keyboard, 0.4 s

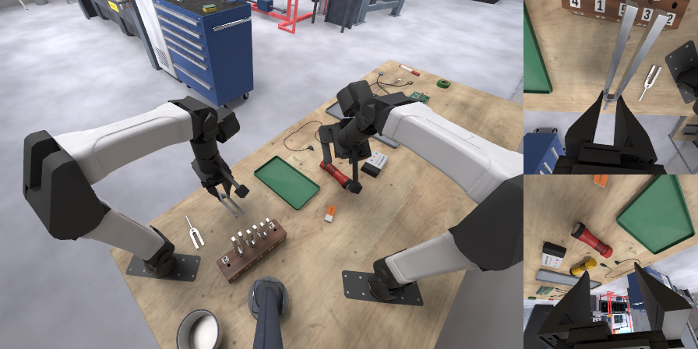R 229 483 422, -2 88 47, -99 4 -11, 75. L -107 509 322, 0 100 0, -82 0 -57, 24. Camera 1459, 0 79 62, 100 0 0

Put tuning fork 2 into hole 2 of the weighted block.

L> a8 r11 s49 k8 e3 l13 x10
